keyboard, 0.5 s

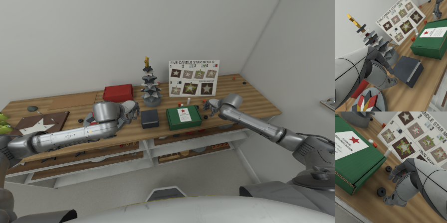R 294 628 516, 0 100 0, -33 0 94, 49, tips 13 18 134, 25 84 136, 6 84 136, -11 84 132. L -183 522 403, 5 99 13, -33 14 -94, 5, tips 16 -36 134, 17 -66 136, 7 -47 81, -11 -43 71. Base. Head -6 50. Camera 698, 0 77 64, 100 0 0

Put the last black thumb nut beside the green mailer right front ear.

R> d48 r91 w3 z6 thumb -1 -3 0 index 0 4 0 middle 0 4 0 ring 0 5 0 L> x1
